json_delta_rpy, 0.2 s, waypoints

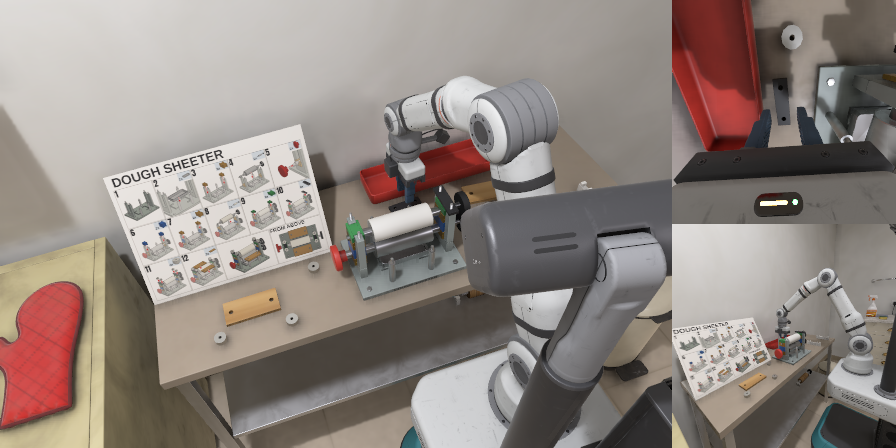R 571 54 815, 0 -1 -100, -100 -6 0, 34. Base. Camera -227 367 1697, 65 -11 -75, -28 -95 -10

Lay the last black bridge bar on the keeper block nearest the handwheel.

{"arm": {"position": {"x": 0.2, "y": -1.2, "z": -34.3}, "rotation": {"roll": 0.1, "pitch": 0.3, "yaw": 0.4}}, "base": {"forward": 0.7, "left": 0.1, "turn_left": -0.1}}
